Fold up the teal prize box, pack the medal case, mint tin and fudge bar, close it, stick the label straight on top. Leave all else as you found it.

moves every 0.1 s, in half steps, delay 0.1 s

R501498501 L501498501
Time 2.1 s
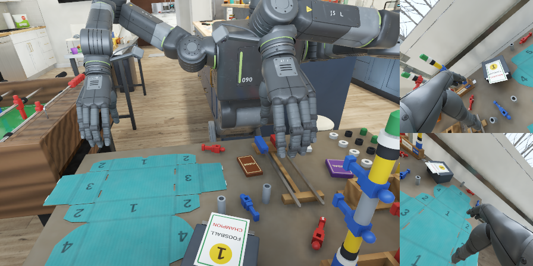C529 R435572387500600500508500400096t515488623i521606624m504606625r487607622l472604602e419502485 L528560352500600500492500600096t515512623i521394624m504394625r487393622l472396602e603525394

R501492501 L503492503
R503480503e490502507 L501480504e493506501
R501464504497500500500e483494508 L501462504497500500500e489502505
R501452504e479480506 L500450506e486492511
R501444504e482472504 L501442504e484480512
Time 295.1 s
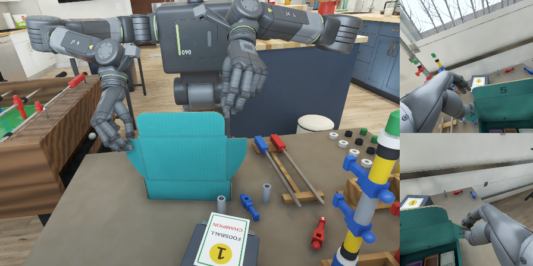C529 R451574372545587479442510419000t515541623i525553625m507554625r490543556l478541551e379518447 L507550369471592475479520596029t515475624i524431626m506431625r490460566l478461560e589528433

L469458499479528478500
L462464500481526480500
L448476500485522484500
L429494501488516490500
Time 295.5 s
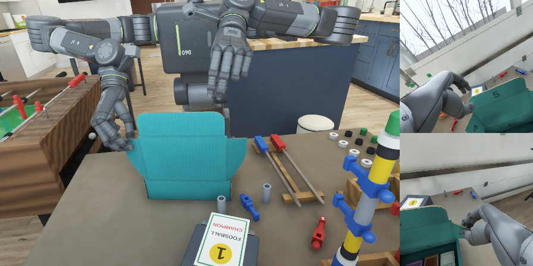C529 R451574372545587479442510419000t515541623i525553625m507554625r490543556l478541551e379518447 L501543368479592467501534594029t515475624i524431626m506431625r490460566l478461560e587523431

L409512503
L416520505e430506470
Rt510530484i496487494 L452512504
hold
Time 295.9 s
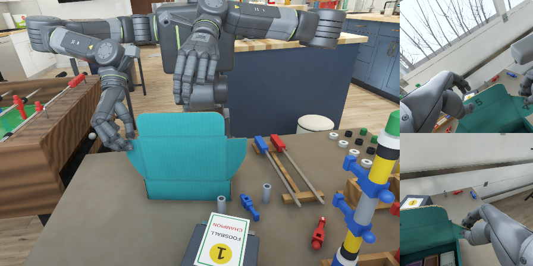C529 R451574372545587479443510419000t515541623i525553625m507554625r490543556l478541551e379518447 L485546368480591465507537593029t515475624i524431626m506431625r490460566l478461560e575523425

L503496503
hold
hold
L499512496t500498500i500503500m500502500
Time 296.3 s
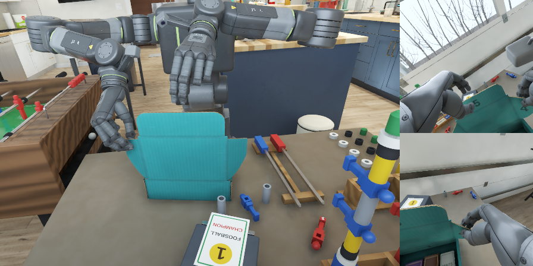C529 R451574372545587479442510419000t516541623i526553625m507554625r490543556l478541551e379518447 L485545368480591464507538592029t515475624i524431626m506431625r490460566l478461560e573523425

R501498501 L497524491t500495499i500503499m500502499r500500499
L496532490t500498500i500503500m500502500
L496530490t500496500i500505500m500504500
L496530490
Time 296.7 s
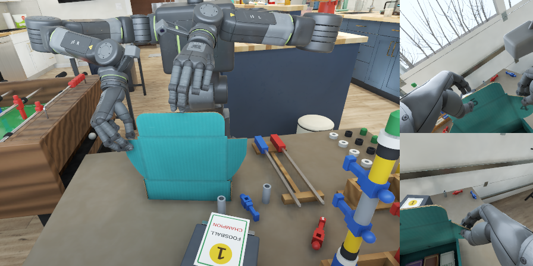C529 R451574372545587479442510419000t516541623i526552625m507554625r490543556l478541551e379518447 L484550367480591464507537592024t515472624i524434625m506433625r490460566l478461560e572525425

L496528490t500496500i500504500m500504500
L497518494t500495499i499503499m500502499l501500499
Lt501487496i499507498m500506498r500499498l501499498
L501498501t500500501i500501500m500501500r500500501l501500500
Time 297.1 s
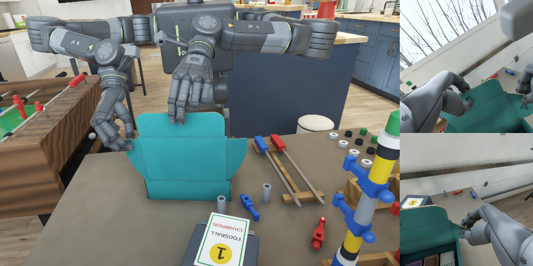C529 R451574372545587479442510419000t516541623i526552625m507554625r490543556l478541551e379518447 L483555365480591464507537593013t515467624i523439625m506437624r490460565l479461559e571529424

Lt500499500i500501500m500501500r500500501
Lt501491497i499505499m500505499r500500499l500500499
Lt503475489i498513495m499512495r500500497l500500497
Lt499504502i501499501m500499501r500500501l500500501
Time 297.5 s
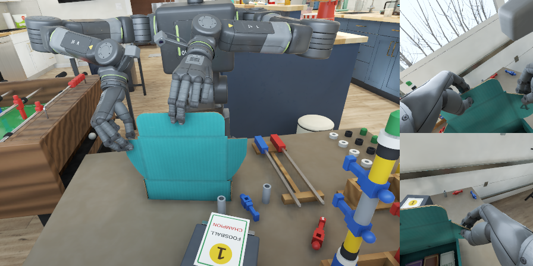C529 R451574372545587479442510419000t516541623i526553625m507554625r490543556l478541551e379518447 L483555365480591464507538592001t516459622i523443624m506442623r490460565l479461558e571529424

Lt499504502i500499501m500498502r500500502l500500502
Lt501491497i499506498m500504499r500499500l500499500
Lt503474488i497514494m499513494r500500497l501500497
Rt510531484i495486494m498482489 Lt504472485i497516493m499515492r500500497l501500497
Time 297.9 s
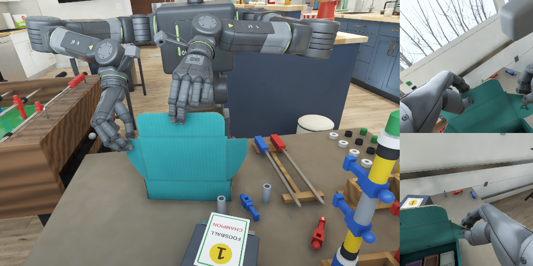C529 R451574372545587479442510419000t516541623i526553625m507554625r490543556l478541551e379518447 L483555365480591464507537592000t516459622i523444625m506444624r490459565l479460558e571529424

Lt503474486m499513493r500500497l501500498
Lt504475487r500500497l500500498
Li498516493l500500498
Lt504476487r500500497l500500498
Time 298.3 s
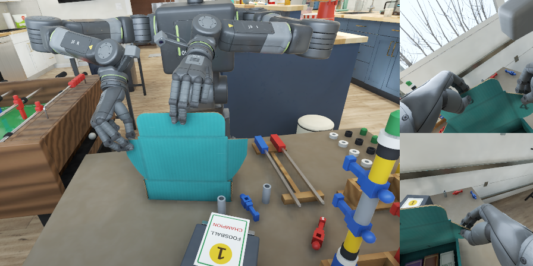C529 R451574372545587479442510419000t517541624i527552625m507554625r490543556l478541551e379518447 L483555365480591465507537593000t515457622i522444624m504445624r490460561l479461555e571529424

L503498503497500500500l500499498
L503498509484500501500
L504500513472500502500r500499498l500499498e511516506
Rt509531483i493486493 L502502517462500503500e513524507
